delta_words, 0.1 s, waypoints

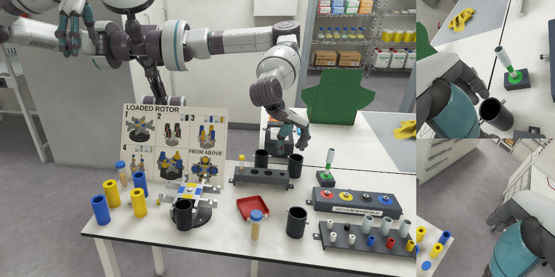R -394 180 923, 0 100 0, -15 0 -99, 119, tips 21 -14 152, 30 130 154, 6 130 155. L 289 556 891, -1 100 -2, -92 -2 -39, 64, tips 21 -16 153, 30 -100 155, 6 -100 154. Base. Camera 698, -1 50 87, 100 3 0

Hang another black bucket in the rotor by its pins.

R up 1 tipaway 0t500500500 L right 34 down 18 away 22 tipaway 1 ccw 14 tipright 1 open 1t500500500i499499500m500500500 B500500500
